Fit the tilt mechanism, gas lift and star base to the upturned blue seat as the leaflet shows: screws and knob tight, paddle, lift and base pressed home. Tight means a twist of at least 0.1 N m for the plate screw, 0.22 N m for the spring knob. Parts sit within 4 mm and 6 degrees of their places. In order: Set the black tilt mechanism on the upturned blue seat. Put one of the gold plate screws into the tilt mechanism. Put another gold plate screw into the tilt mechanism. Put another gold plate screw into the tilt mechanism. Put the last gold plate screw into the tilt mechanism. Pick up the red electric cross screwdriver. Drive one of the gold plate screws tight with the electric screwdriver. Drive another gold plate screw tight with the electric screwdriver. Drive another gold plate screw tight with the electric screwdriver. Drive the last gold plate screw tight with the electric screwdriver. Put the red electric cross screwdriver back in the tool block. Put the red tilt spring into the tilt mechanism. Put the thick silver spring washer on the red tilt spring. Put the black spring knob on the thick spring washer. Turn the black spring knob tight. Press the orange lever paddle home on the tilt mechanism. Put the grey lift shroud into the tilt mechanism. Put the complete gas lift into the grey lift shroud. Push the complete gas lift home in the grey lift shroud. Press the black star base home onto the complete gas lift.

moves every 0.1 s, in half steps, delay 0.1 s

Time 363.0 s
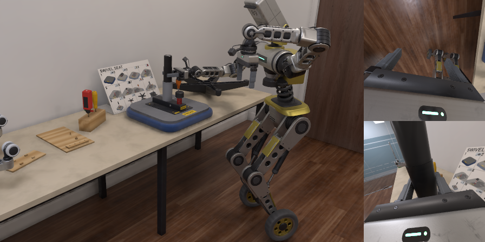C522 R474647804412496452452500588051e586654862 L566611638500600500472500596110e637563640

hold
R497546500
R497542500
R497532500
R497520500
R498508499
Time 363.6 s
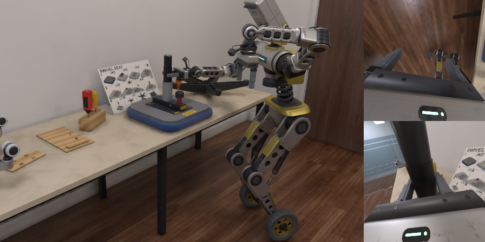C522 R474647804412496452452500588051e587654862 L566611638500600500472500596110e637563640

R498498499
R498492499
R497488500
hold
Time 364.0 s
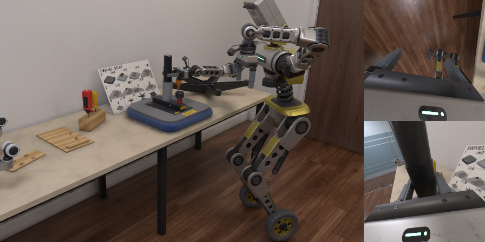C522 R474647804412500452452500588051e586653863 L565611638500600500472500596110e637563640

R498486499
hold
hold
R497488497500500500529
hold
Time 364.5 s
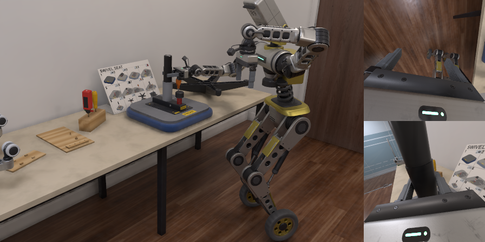C522 R474647804412501452452500588051e586653863 L565611638500600500472500596110e637563640

hold
hold
R506508505
R515506507
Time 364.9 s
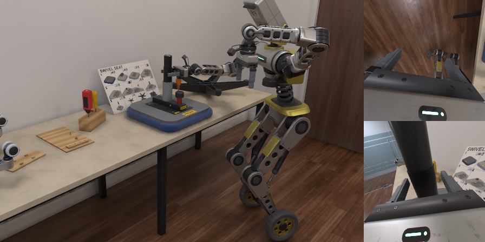C522 R474646804412500452452500588080e586652863 L565611638500600500472500596110e637563640

R529502515
R547502525
R547498525
R529490515
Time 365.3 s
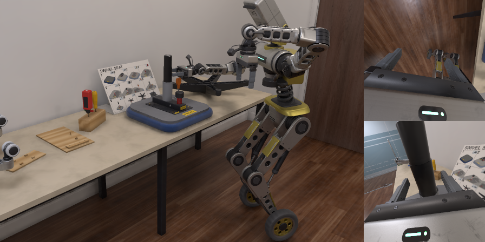C522 R483646809412501452452500588080e595650867 L565611638500600500472500596110e637563640

R496480499
R459472480
R447472473
R459478477
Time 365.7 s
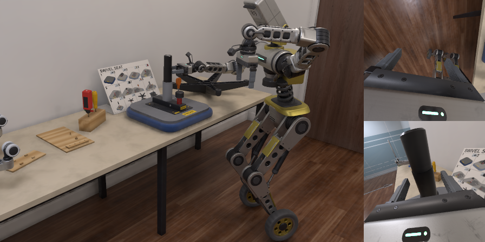C522 R477640806412501452452500588080e588651865 L565611638500600500472500596110e637563640

R478488486
R491496495
hold
R500500500
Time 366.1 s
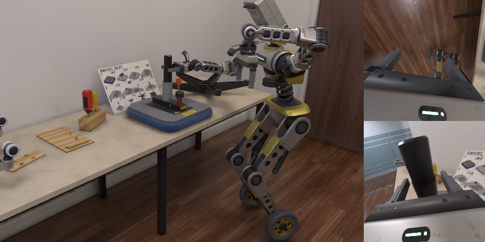C522 R474639804412501452452500588080e585651864 L565611638500600500472500596110e637563640

hold
hold
hold
R500502500
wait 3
R497502500
R494504500504500498500
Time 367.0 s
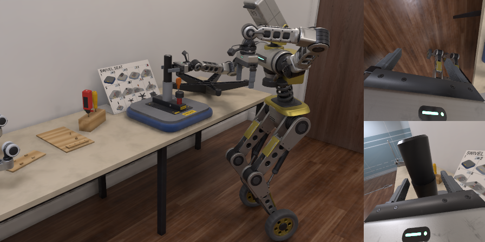C522 R474639804412501452452500588080e584651864 L565611638500600500472500596110e637563640

R490508502510502498500
R483512504518502497500e484494500
R477520509528500495500e478484504
R471522515535500493500e472474508
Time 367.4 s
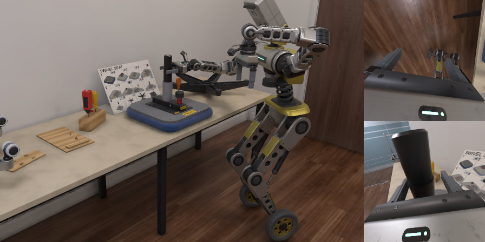C522 R470642805412509453453489587080e581649864 L565611638500600500472500596110e637563640

R468524522543502493500e468468509
R460530540552502492500e467462511
R448540569560504489500e463454513
R439546606569508488500e464446514
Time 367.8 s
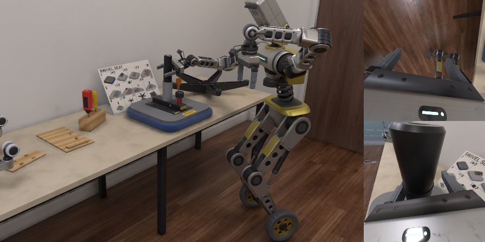C522 R466644805415529457449465578084e574642865 L567611636499600501471499596110e638563640

R497508503489500501500e507506498 B500500500
hold
R523492464
R522502469505496504500 L508504488
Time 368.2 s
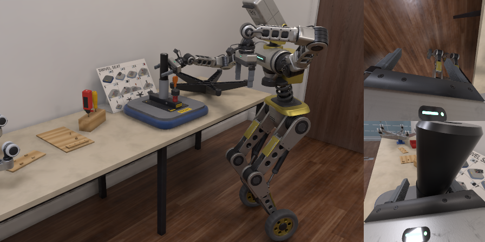C522 R463645809415528456449471581083e574640867 L565611639500600500472500596110e637563640

hold
R520502467 L505500494
R520502467502500504500
R521502470498500506500 L504502495
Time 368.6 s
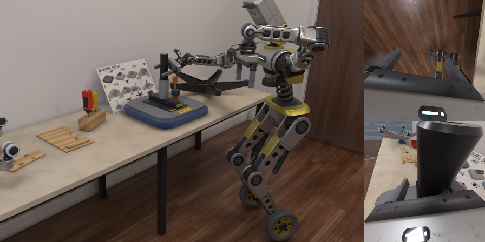C522 R464644809415527455448471581084e574639867 L565610638500600500471500596110e638563640

R522502474492500506510
R526502480483502507507 L501502498
R525498493477506512500
R525504495471506512500
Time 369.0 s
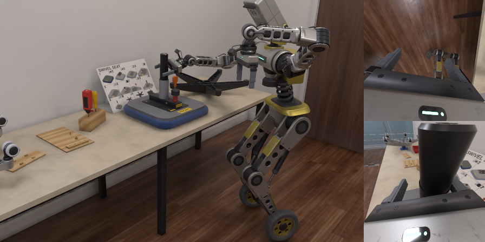C522 R465643808414517452449479584092e577641867 L566611638500600500471500596110e638563640

R523504501470506511500 L501500498
R519500503471506509500
R516500506477506509500
R509500505482504506500
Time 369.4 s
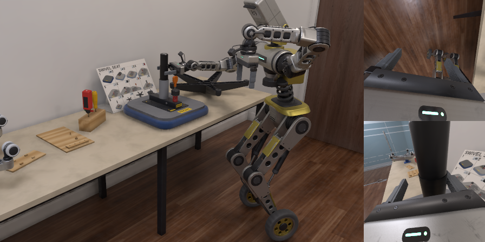C522 R468643810412503453453494588091e582647865 L566611638500600500471500596110e638563640

R506500502489504504500 L500500500
R503500503
R500500500 L501500498
hold
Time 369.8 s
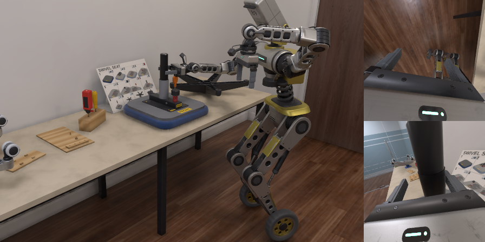C522 R469643810411499454454497589090e584650864 L566611638500600500471500596110e638563640

hold
R500500500
R500500500500500500460
R500500500500498500460
R501500498500498500460
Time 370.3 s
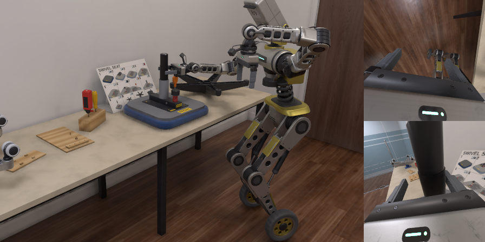C522 R468643812410499455455497589074e583648865 L566611638500600500471500596110e637563640

R514500475500496500460
R518502470500498500490
R518502468502496501490
R513502469503496500490
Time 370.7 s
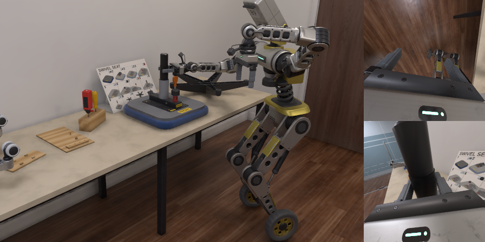C522 R468643813411499455455498589052e583648865 L565610638500600500471500596110e638563640

R513502476
R514502478
R516502472
R520500467
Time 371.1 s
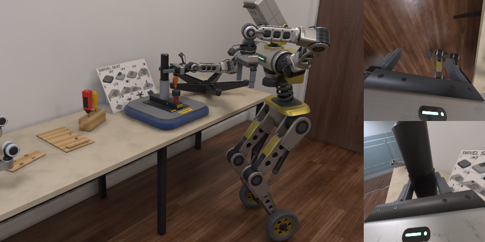C522 R468643812411499455455499589052e583649865 L565610638500600500471500596110e638563640

R524500460
R527500457
R520500465
R515500471
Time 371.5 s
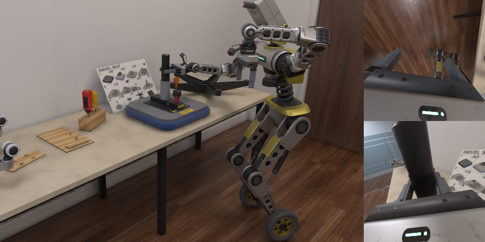C522 R470643809411500455455499589052e585654861 L566610638500600500471500596110e638563640

hold
hold
R515502471
R518502468
R521502460
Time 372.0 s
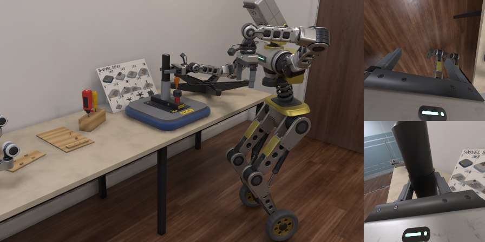C522 R470643809411499455455499589052e585655860 L565610638500600500471500596110e638563640

R525500456
R527500454
R523500459
R520500462
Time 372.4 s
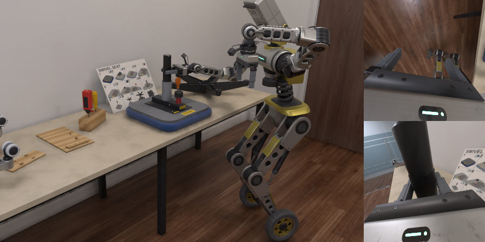C522 R472643805411500455455499589052e586660856 L565610638500600500471500596110e638563640

R519500466
hold
hold
R514502472503498503533
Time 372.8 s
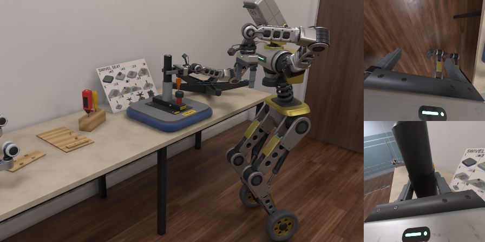C522 R473643804411500455455499589052e587661855 L565610638500600500471500596110e638563640

hold
hold
R500498503 L497500503
R503498503 L497500503
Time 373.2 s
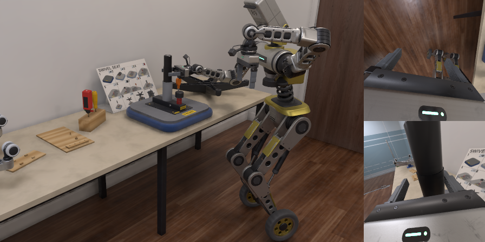C522 R475643801411499454454498589085e588663853 L566611638500600500471500596110e638563640

R509500505
R516502509
R531500516
R547500522 L501500498
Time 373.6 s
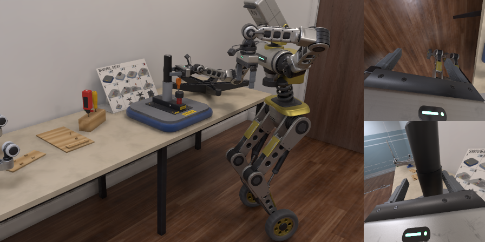C522 R479643803411499454454497589085e592662856 L565611638500600500471500596110e637562640

R553500525
R550500522e552472535 L501500498
R535498517e538472530
R524498513e527484515
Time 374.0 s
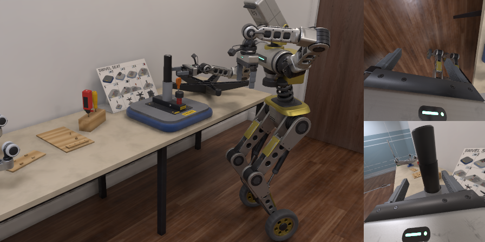C522 R489643808411499454454497589085e603656862 L566611638500600500471500596110e637563640

R515496519500502500500e523496504
R515494532500508500500e528502498
R522486554500516500500
R532478576500522500500
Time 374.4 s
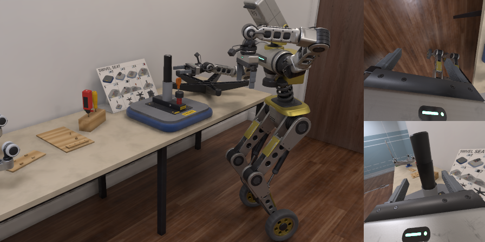C522 R493641815408499460460497592085e610656862 L566611638500600500471500596110e637563640

R538476591500526500500
R539474595499526502500
R541472596499526502500
R542472598500528500500
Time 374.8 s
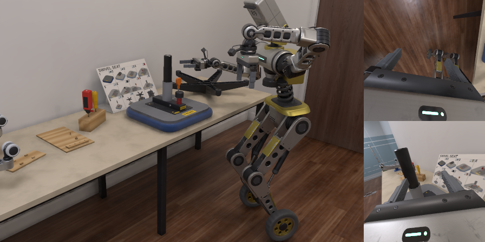C522 R502635836402499478478497598085e624656859 L566611638500600500471500596110e637563640

R541474599500528500500e548494481
R541474596500528500500e543492484
R541474594500528500500e534494485
R537476585500524500500
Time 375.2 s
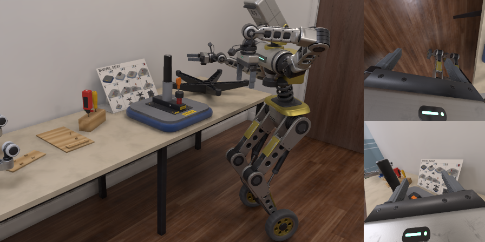C522 R511629857400499499499497600085e634654856 L566611638500600500471500596110e637563640

R527482563500518500500
R516490540499512502500
R507496519
R503498505500502500500
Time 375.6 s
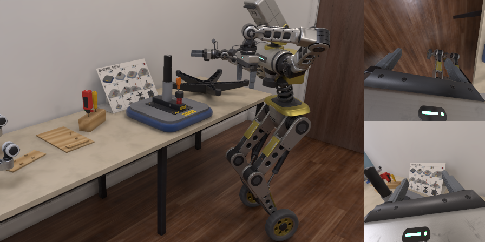C522 R515627867400499509509498600085e636653855 L566611638500600500471500596110e637563640

hold
hold
R503502505504498498500
R508504512508494497500e521464518
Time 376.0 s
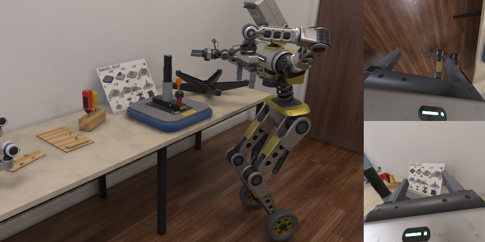C522 R515627868400500508508496600085e637652855 L566611638500600500471500596110e637563640

R512502516511492496500
R513502519511492496500e532426530
R514502520512492495500e529424528
R516502527515492495500e518454513
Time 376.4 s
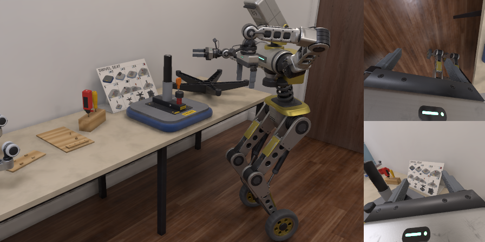C522 R518627872400502502502487599085e644637861 L566611638500600500471500596110e637563640

R521502537519490493500e499526486
R526502541522486493500e481572470
R530504542525482493500e471566475
R533506544528480490500e474534493
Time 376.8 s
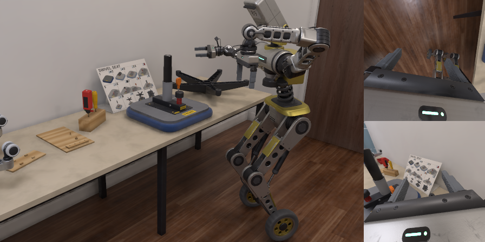C522 R523628881401508493491472595085e641646857 L566611638500600500471500596110e637563640

R534508546529482488500
R533506547528482490500
R533506547528482490500
R533506547528482490500e472496520
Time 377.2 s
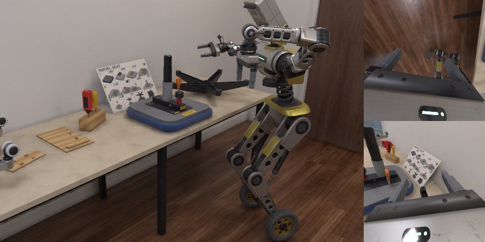C522 R531629891403518482475454585085e637646860 L566611638500600500471500596110e637563640

R532508549529482488500e469494523
R533508550529482488500
R535508549528482490500e474478527
R535508549528482490500e469480526
